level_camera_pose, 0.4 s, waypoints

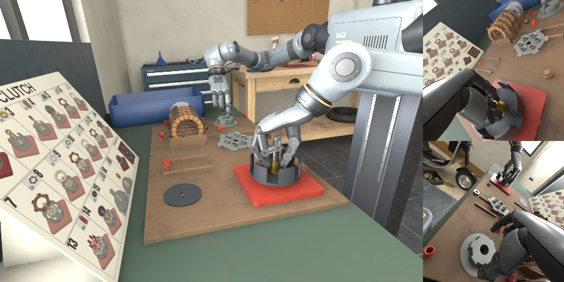R 34 246 894, 0 100 0, 5 0 -100, 50, tips 17 1 124, 28 91 125, 6 44 75, -13 40 67. L 125 242 463, -1 100 0, 92 0 -38, 14, tips 17 -30 123, 25 -61 125, 6 -61 124, -14 -43 56. Base. Camera 310, -2 38 92, 100 6 0
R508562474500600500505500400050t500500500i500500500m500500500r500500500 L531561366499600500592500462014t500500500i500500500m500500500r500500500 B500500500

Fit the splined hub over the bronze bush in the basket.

R508568474500600500505499400050i501500500 L531561366500600500592500462000t501492498i500505499m500504498
